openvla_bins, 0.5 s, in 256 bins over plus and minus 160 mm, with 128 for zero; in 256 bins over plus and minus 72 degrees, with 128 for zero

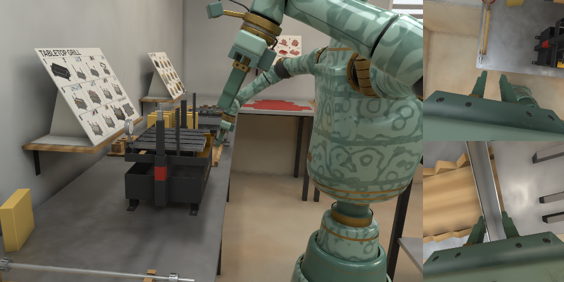R 36 7 1704, -33 90 29, 11 -27 96, 36. L 27 -73 625, -41 87 26, 19 -19 96, 28. Base. Camera 484, 3 -96 -27

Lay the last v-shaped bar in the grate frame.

129 113 124 128 128 128 59 128 128 128 128 128 128 66 128 128 128
